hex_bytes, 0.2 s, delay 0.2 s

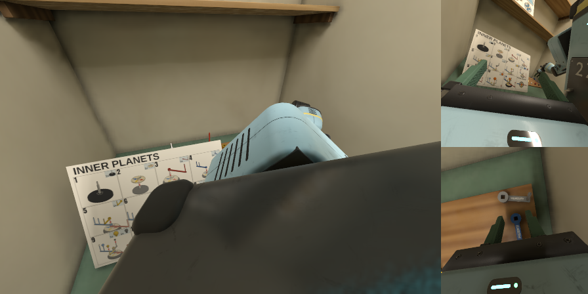R 336 483 788, -14 89 44, 94 -2 33, 45. L -183 371 -52, 2 -29 96, 98 -18 -7, 110. Base. Head -80 37. Camera 552, 0 60 80, 100 0 0

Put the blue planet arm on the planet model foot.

7A37FA8BD800800800964800800800800800800000800800800800800
